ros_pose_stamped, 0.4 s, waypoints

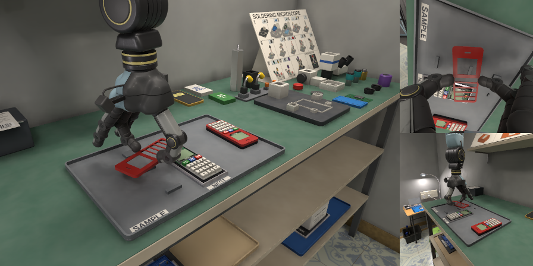R 494 -298 48, 0 -1 -100, 99 -11 0, 49, tips 0 -37 159, 30 118 162, 0 35 162, -30 118 163. Camera 170 102 345, 41 -80 -44, -89 -46 0
pose: {position: {x: 0.4936, y: -0.2975, z: 0.0482}, orientation: {x: 0.745, y: 0.667, z: -0.003, w: 0.001}}
gripper: {position: 0.0488}
thumb: {thumb_x: 0.0000, thumb_y: -0.0371, thumb_z: 0.1592}
index: {index_x: 0.0303, index_y: 0.1178, index_z: 0.1624}
middle: {middle_x: 0.0000, middle_y: 0.0349, middle_z: 0.1616}
ring: {ring_x: -0.0303, ring_y: 0.1177, ring_z: 0.1631}

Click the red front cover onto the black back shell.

pose: {position: {x: 0.4716, y: -0.3202, z: 0.0482}, orientation: {x: 0.940, y: 0.341, z: 0.001, w: 0.001}}
gripper: {position: 0.0472}
thumb: {thumb_x: 0.0000, thumb_y: -0.0363, thumb_z: 0.1591}
index: {index_x: 0.0303, index_y: 0.1180, index_z: 0.1620}
middle: {middle_x: 0.0000, middle_y: 0.0329, middle_z: 0.1606}
ring: {ring_x: -0.0303, ring_y: 0.1208, ring_z: 0.1603}
